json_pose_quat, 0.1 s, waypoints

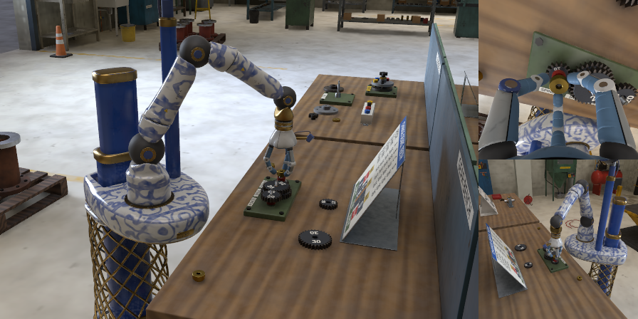R 223 414 939, 0 0 -100, 47 -88 0, 35, tips 0 -25 146, 22 12 146, -22 12 146. Base. Camera 1531 -663 1648, -77 53 -37, 56 83 1
{"arm": {"position": [0.223, 0.414, 0.939], "rotation": [0.002, 0.970, 0.243, 0.002], "gripper": 0.035, "thumb": [0.000, -0.025, 0.146], "index": [0.022, 0.012, 0.146], "middle": [-0.022, 0.012, 0.146]}, "base": [0.000, 0.000, 0.000]}

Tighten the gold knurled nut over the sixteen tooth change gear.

{"arm": {"rotation": [0.003, 0.814, 0.581, 0.002], "gripper": 0.040, "thumb": [0.000, -0.027, 0.146], "index": [0.025, 0.014, 0.146], "middle": [-0.024, 0.014, 0.146]}}
